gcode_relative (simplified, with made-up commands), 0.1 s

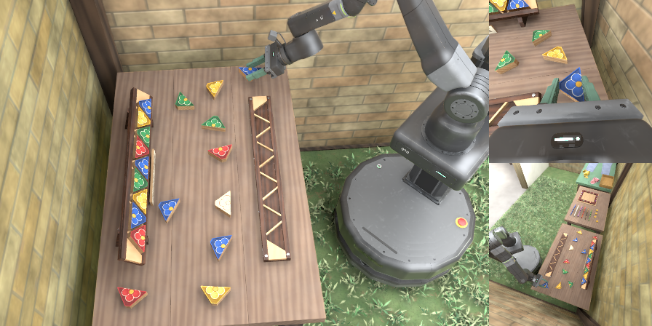R 297 -621 57, 54 -61 -58, -75 -66 0, 43. Base. Camera 1147 149 1264, -39 -37 -84, -68 73 0

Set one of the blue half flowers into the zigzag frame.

G91 G1 X13.2 Y15.5 Z6.2 A0.0 B0.0 C3.5 S32.7
